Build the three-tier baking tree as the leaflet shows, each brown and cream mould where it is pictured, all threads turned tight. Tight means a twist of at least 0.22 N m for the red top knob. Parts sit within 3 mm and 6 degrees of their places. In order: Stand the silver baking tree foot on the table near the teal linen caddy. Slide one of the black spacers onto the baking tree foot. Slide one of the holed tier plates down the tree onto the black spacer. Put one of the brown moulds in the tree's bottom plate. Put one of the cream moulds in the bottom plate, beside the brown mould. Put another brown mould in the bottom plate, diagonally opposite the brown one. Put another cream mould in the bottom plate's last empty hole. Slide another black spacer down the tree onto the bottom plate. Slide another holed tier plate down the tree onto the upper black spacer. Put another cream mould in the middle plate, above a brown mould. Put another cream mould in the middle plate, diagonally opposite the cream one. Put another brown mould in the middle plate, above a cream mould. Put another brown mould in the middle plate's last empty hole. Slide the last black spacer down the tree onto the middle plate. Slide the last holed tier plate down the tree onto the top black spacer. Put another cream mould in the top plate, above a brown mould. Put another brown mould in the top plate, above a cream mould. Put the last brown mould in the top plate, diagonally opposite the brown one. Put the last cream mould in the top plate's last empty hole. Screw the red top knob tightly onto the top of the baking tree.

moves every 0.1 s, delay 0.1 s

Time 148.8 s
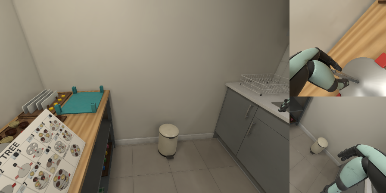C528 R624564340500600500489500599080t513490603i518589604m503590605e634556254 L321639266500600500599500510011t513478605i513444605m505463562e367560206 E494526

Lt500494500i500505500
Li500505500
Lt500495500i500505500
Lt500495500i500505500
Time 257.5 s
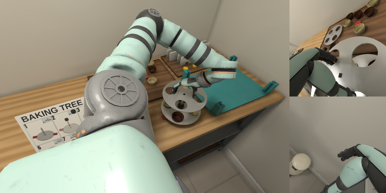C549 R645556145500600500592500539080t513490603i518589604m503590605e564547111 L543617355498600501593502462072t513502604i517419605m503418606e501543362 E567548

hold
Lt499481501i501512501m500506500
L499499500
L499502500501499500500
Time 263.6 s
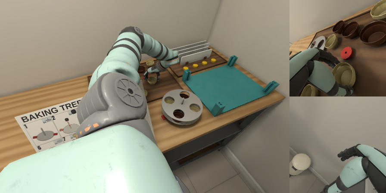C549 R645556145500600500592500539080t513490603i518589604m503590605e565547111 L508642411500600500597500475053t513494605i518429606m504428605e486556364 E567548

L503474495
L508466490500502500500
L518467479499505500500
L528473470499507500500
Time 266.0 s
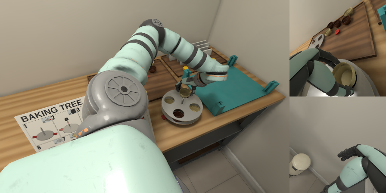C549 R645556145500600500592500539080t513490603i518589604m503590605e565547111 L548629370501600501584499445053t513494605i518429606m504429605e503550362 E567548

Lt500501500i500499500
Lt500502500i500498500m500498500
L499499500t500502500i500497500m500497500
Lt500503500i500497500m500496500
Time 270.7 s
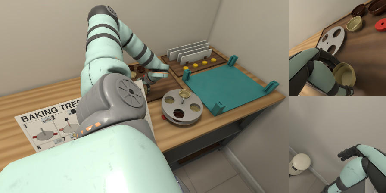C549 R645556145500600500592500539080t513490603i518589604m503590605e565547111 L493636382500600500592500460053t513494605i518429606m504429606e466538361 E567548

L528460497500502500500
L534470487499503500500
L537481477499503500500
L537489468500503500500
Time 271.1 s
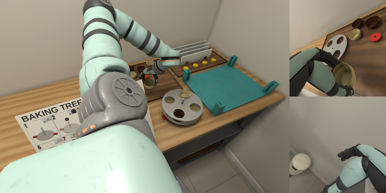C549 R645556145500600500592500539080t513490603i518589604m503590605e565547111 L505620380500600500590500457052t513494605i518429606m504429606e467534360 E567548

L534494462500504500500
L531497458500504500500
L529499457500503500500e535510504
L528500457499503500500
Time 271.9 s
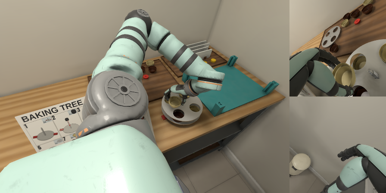C549 R645556145500600500592500539080t513490603i518589604m503590605e565547111 L533619346500600500585500448052t513494605i518429606m504429606e495545363 E567548

L504511492500501499500
L500506498
hold
hold
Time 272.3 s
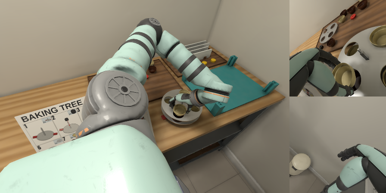C549 R645556145500600500592500539080t513490603i518589604m503590605e565547111 L536624340500600500584500446052t513494605i518429606m504429606e501549362 E567548

hold
hold
hold
L499502501499500501500
L500506501
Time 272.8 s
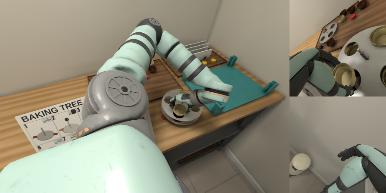C549 R645556145500600500592500539080t513490603i518589604m503590605e565547111 L537624340500600500584500446052t513494605i518429606m504429606e501549362 E567548

L500509501
L500511501499500500500
L499510501
L499508501500500500500t501495500i500503500
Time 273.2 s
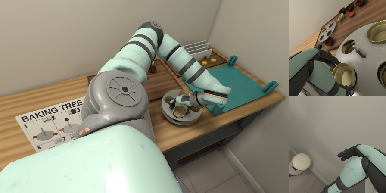C549 R645556145500600500592500539080t513490603i518589604m503590605e565547111 L537628341499600499584500446052t513494605i518429606m504429606e502552362 E567548

Lt500498500i500501500m500501500
Lt500501500i500499500m500499500
Lt500501500i500498500m500498500
Lt500502500i500498500m500498500
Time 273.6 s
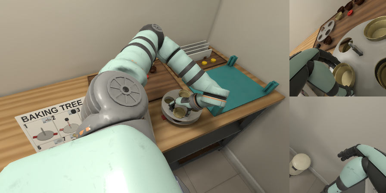C549 R645556145500600500592500539080t513490603i518589604m503590605e565547111 L537630341499600499585500447054t513495605i518429606m504429606e503554362 E567548

Lt500503500i500497500m500497500
Lt500503500i500497500m500497500
Li500497500m500496500
Li500498500
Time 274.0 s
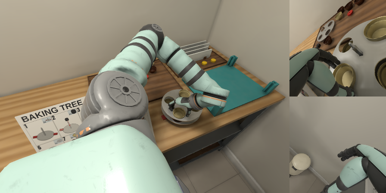C549 R645556145500600500592500539080t513490603i518589604m503590605e565547111 L537630341499600499584500446061t513498605i518425606m504425606e503554362 E567548

hold
Li500499500
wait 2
L498492500
L497485502500499500500t500502500i500497500m500497500
L490480512500496500500
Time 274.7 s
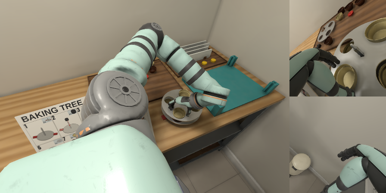C549 R645556145500600500592500539080t513490603i518589604m503590605e565547111 L537628341499600499584500447063t513499605i518423606m504423606e502553362 E567548

L482477524500493500500
L474484535500490500500
L468493542500487500500
L466498545500486500500
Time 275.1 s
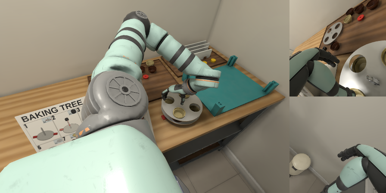C549 R645556145500600500592500539080t513490603i518589604m503590605e565547111 L528621353499600498591500458068t513501605i518421606m503420606e491545364 E567548

L466500545501486500500
L464501542501486500500
L461503538501485500500
L457508530501485500500
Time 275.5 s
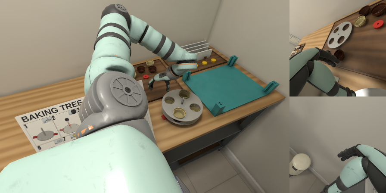C549 R645556145500600500592500539080t513490603i518589604m503590605e565547111 L513622372500600498598500479068t513501605i518421606m503420606e476540363 E567548

L452513520501485500500
L450517507501486500500
L451520496501487500500
L455520492501488500500
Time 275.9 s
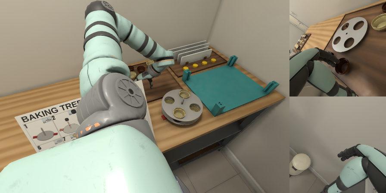C549 R645556145500600500592500539080t513490603i518589604m503590605e565547111 L492629378500600499600500501068t513501605i518421606m503420606e466537361 E567548

L461518491500490500500
L472512494500493500500
L483507496500496500500
L492502498
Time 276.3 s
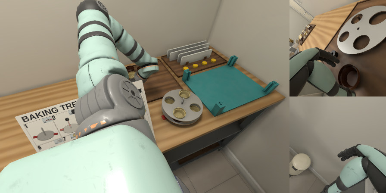C549 R645556145500600500592500539080t513490603i518589604m503590605e565547111 L478636375500600500599500514068t513501605i518421606m503420606e461535359 E567548

hold
hold
L500499500
L500500500
L500505500
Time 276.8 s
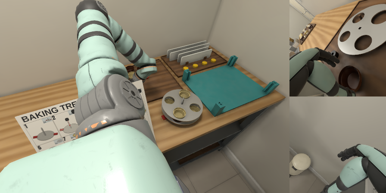C549 R645556145500600500592500539080t513490603i518589604m503590605e565547111 L477637375500600500599500515068t513501605i518421606m503420606e460535359 E567548

L500510501t500498500i500501500m500502500
L500512501t500495500i500503500m500504500
L500511500m500504500
Lt500495500i500503500m500505500
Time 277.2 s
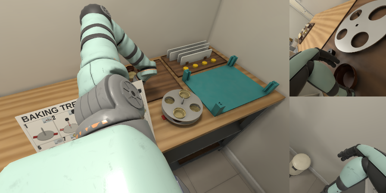C549 R645556145500600500592500539080t513490603i518589604m503590605e565547111 L477641375500600500599500515063t513498605i518422606m504423606e462538360 E567548

L499501500t500495500i500503500m500505500
L499499500i500503500m500505500
Lt500496500i500503500m500505500
Lt500501500i500503500m500500499
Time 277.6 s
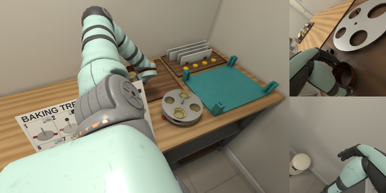C549 R645556145500600500592500539080t513490603i518589604m503590605e565547111 L477643375500600500599500515055t513494605i518426606m504427606e463540360 E567548

Li500503500
Li500503500
Lt500499500i500499500
L499498500t500494500i500501500m500502500
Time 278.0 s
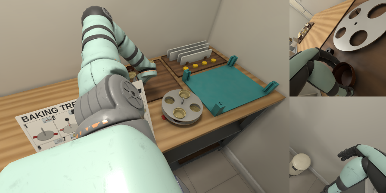C549 R645556145500600500592500539080t513490603i518589604m503590605e565547111 L477643375500600500599500515055t513495605i518428606m503427605e463540360 E567548

L499492499t500492500i500502500
L500484499i500504500m500503500
L506473501500501500500
L513463503500503500500i500505500m500504500
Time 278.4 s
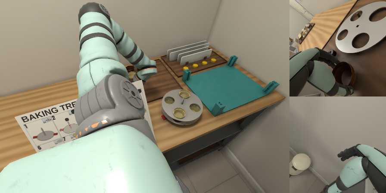C549 R645556145500600500592500539080t513490603i518589604m503590605e565547111 L477638375500600500599500515053t513493605i518428606m503428605e462537359 E567548

L525463504500506500500t500494500
L538468506500509500500
L547475508500511501500
L551482506500511501500
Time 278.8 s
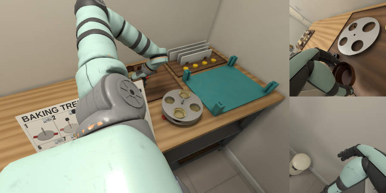C549 R645556145500600500592500539080t513490603i518589604m503590605e565547111 L491623378500600500600500504052t513493605i518428606m503428605e461533359 E567548

L551487497500512500500
L550489487500514500500
L545493476500514500500
L540498468500512499500
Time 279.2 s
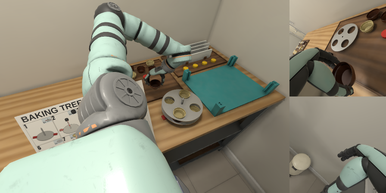C549 R645556145500600500592500539080t513490603i518589604m503590605e565547111 L513618375499600500599501484052t513493605i518429606m503429605e472538362 E567548

L534504466500511499500
L527510471500509500500
L516513482500505500500
L506512493500502499500
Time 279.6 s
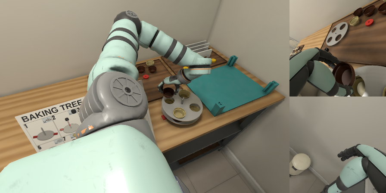C549 R645556145500600500592500539080t513490603i518589604m503590605e565547111 L527621362499600500595501469052t513493605i518429606m503429605e484545364 E567548

L501507498499501499500
hold
hold
hold
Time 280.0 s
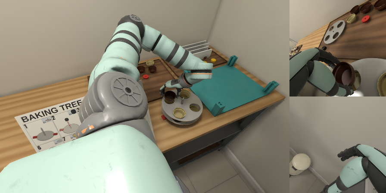C549 R645556145500600500592500539080t513490603i518589604m503590605e565547111 L528624361500600500595500468052t513493605i518429606m503428605e487547364 E567548

L500504500499500500500
L500510500497500500500
L500513500
L499512500t500495500i499503500m500502500
